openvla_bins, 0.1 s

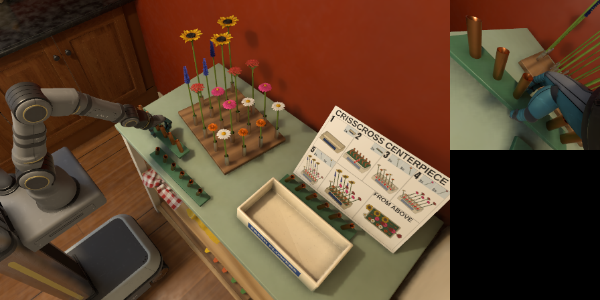R -263 -76 1256, 1 58 81, 72 -57 40, 46, tips 13 11 105, 17 69 105, 3 70 105. Base. Camera 1017, -1 -58 -81

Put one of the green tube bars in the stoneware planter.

128 128 128 128 128 128 99 128 128 128 128 128 128 128 128 128 128 128 128
